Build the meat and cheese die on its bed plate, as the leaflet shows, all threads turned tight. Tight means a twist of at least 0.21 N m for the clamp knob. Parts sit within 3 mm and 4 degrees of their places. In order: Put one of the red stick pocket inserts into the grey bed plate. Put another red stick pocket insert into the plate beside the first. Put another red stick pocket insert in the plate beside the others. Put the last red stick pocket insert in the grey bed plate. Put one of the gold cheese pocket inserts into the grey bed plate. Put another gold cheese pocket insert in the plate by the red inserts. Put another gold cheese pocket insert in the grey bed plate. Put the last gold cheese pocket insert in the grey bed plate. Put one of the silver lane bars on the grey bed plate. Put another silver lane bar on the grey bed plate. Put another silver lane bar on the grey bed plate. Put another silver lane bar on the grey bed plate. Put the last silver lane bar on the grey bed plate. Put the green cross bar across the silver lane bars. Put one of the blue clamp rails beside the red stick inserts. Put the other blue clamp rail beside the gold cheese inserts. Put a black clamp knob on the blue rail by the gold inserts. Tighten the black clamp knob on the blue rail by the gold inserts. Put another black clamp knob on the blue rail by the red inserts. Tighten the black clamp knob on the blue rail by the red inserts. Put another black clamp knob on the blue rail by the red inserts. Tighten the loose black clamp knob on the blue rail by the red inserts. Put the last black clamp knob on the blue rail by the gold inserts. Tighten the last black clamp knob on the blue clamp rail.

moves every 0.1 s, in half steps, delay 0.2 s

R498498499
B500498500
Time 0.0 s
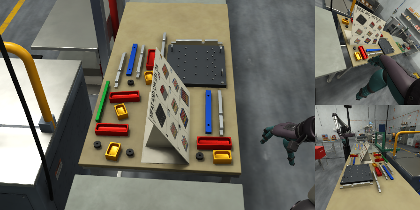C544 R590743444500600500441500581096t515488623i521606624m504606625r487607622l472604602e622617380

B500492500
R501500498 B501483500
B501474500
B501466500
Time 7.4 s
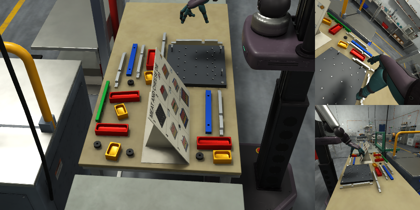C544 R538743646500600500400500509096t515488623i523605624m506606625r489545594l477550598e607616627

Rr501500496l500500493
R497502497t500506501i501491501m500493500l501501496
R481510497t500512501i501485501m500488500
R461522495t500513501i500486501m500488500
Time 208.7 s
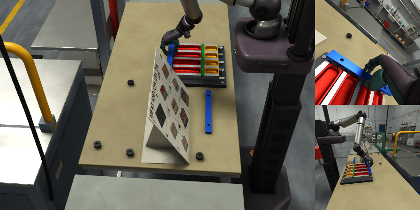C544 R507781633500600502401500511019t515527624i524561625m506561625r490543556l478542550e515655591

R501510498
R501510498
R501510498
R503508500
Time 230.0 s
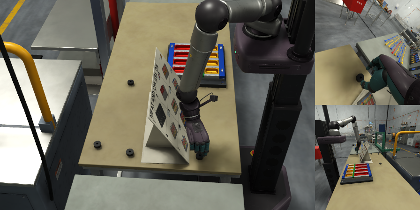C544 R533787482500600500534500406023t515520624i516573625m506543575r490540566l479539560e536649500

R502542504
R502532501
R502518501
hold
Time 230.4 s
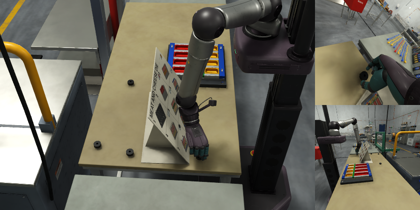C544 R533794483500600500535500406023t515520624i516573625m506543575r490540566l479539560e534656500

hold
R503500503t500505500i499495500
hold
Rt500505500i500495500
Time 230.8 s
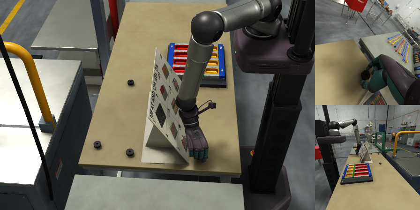C544 R532797483500600500535500406023t515520624i516573625m506543575r490540566l479539560e533659500

Rt500504500i500494500
Rt500508498i501490498m500500499r500500499l500500499
Rt502522493i503477492m500500497r500500497l500500497
Rt504534486i506467485l501500497
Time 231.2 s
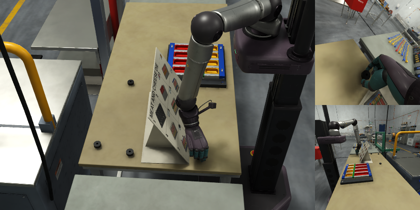C544 R533797483500600500535500406016t515525625i515569626m506543574r490540566l479539560e533659499

Rt504535486i506467485m500500497r500500497
Rt503531489i506471488m500500497r500500497l501501498
Rt501522493i503478492m500500497r500500497l501500498
Rt501516496i503485496m500500497r500500497l500500498
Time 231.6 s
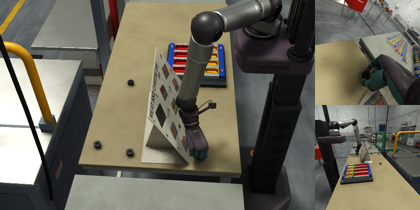C544 R533797483500600500535500406013t515527624i515566625m506543571r490540563l479540557e533659499

Rm500500497r500500497l500500498
Rm500500497l500500498
Ri502484495m500500497r500501497l500501498
hold
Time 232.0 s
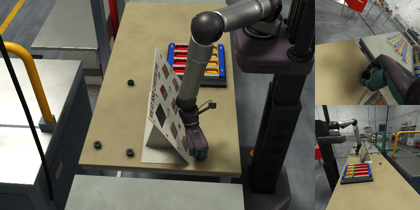C544 R533797483500600500535500406014t515526624i516566625m506543568r491540560l479540554e533659499

R502482501m500501498l500501498
R502458501m500501498r499501499
R503424503e523430504
R503396505e533404511
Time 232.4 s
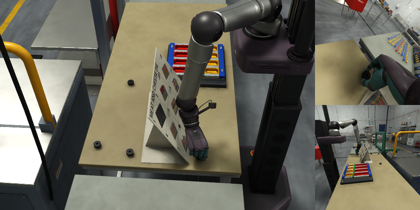C544 R533796483500600500535500406014t515526624i515566625m506544564r491541557l479541552e533659500

R512392529m500501499r500502499l500501499e531400519
R521406561500498500500t502518495i502483495
R532438597500496500500t503522493i503480493
R536468620500494500500t503525492i504476492
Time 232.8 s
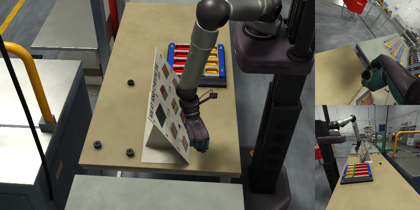C544 R533782484500600500535500406015t515526624i515566625m506545563r490542556l478541551e538644501

R541488632t503529490i505473490
R544498635500494500500t503530489i504471488e460514537
R544500635t502522493i499479492e457524537
R544500635500494500500t506515496i495483494
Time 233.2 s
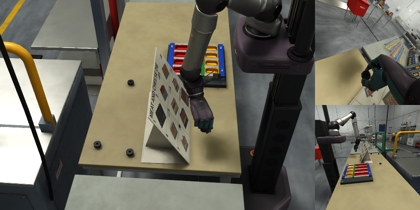C544 R538774502500600500537500407014t515527624i519566626m506545562r490543556l478542550e535637508

R544500635501494498500t508516495i498483494
R544500635501494498500t506516495i501484495
R544500635501494498500t502517495e443544562
R544500635500494500500t500518495e443552567
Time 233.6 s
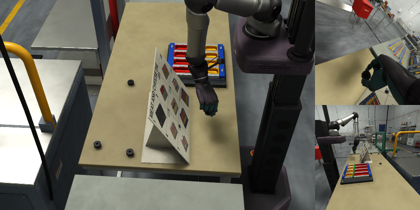C544 R545774525499600500540500408014t517526624i516566625m506545562r490543556l478542550e527642516

R544500635500494500500t499517495e445556574
R545500636e447560581
R545500636500494500500
R544500635t500519494i503482494
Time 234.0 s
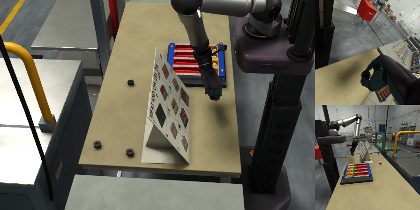C544 R552774548500600500543500410014t518526624i515566625m506545562r490543556l478542550e517650527

R544500635501494498500t500517495i503483495
R544500635501494498500t500519495i503481494
R544500635t500517495i503483495
R544500635500494500500t500519495i503481494e487552611
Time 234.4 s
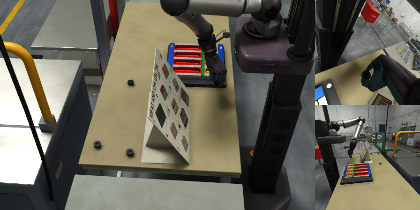C544 R560774570500600499545499411014t517527624i515566625m506545562r490543556l478542550e509660544

R540504624t500517495i502483495e495554602
R537512610502494501500i502484495
R528522578i503483495
R519532548i503484495
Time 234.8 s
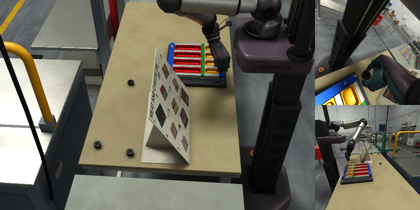C544 R567774593500600499548499412014t516526624i515566625m506545562r490543556l478542550e507669563

R510530522
Rt501516496
hold
hold
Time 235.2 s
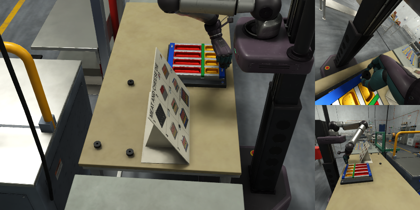C544 R570779604499600499550500413014t516527624i516566625m506545562r490543556l478542550e507675573

hold
R500500500
R499504502
R497506500499500502500
R500510500
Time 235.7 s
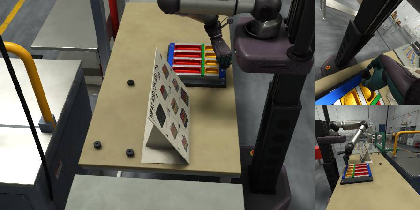C544 R570780604499600500550500413015t516526624i516566625m506545562r490543556l478542550e507676574

R500510500
R503512500
R501512498
R501512498
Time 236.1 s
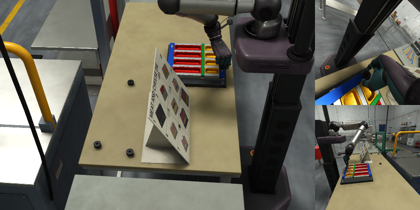C544 R570781604499600499550500413015t516526624i516566625m506545562r490543556l478542550e507677574

R501510498
R503506500
R502504501t502519494i502482494
R502500501t503524492i503477492
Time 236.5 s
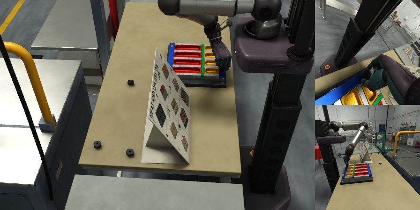C544 R570783604499600499550500413015t516526624i516566625m506545562r490543556l478542550e507678575

hold
hold
Rt502523493
hold
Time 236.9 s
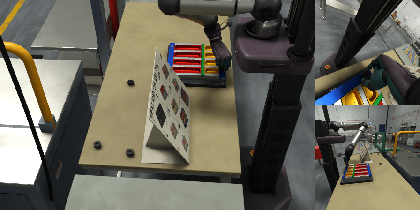C544 R570783604499600499550500413014t516527624i515566625m506545562r490543556l478542550e507678575

hold
Rt501512497i502488497
Rt500500499i500499500
Rt500498500i500502500
Rt500496500i500504500
Rt500496500i500504500
hold
Rm500499503r500499502l500499501
Rm500498507r500496504l501497503
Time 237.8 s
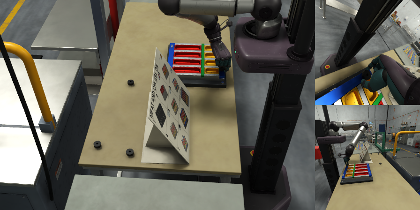C544 R569783604499600499550500413020t516523624i515571625m506545562r490543556l478542550e507678575

R504498493t499499501m500498507r500499505l500498504
R506496484501500498500m500499507r500499503l501498506
R514496481501496498500m500500505r500501505
R525498490501490498500m500500502l501500504
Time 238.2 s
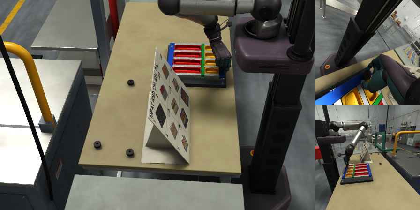C544 R570783604499600499550500413022t516521624i515572625m506543568r490540559l478540553e507678575

R532498494501484498500t500503499m500500502l500500502
R538498491501482498500t501506499r500500502
R533498481500482500500t501509499l500500501
R525500471500482500500t501511499m500501501r500499501
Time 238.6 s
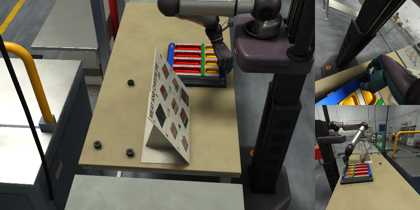C544 R572783602500600500554500416028t514514625i515572626m506543572r490541564l479539558e507678573

R512500468498480499500t499514499
R499500465498480499500t496515498
R485500471497478500500t491513498
R472502481499478502500t489506499
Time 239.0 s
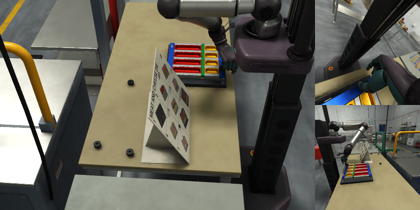C544 R577783599500600501562501422027t523516625i515572626m506543574r490540565l479539559e507679569

R469502496500478500500t490499500
R469502510500480500500t493494501
R476502524500480500500t495491501
R487500533500480500500t499490501
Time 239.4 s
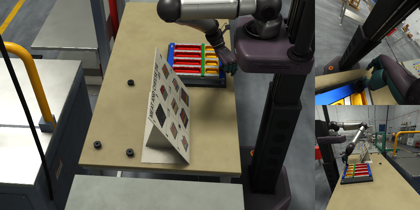C544 R574783595500600500571500430010t514533622i515572626m506544574r490540565l479539559e506677561

R499500537502480501500t501490502
R512500537502480501500t504490502
R525500532500480500500t507492502
R534500525500482500500t509496501
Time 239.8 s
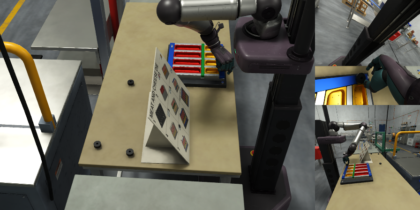C544 R571783599500600500579500439018t507524623i515572626m507544574r490540565l479539559e506677558

R538500512500482500500t510501501e500516497
R538500499500482500500t509506500
R532500485500480500500t506510499
R525500474500480500500t503512499
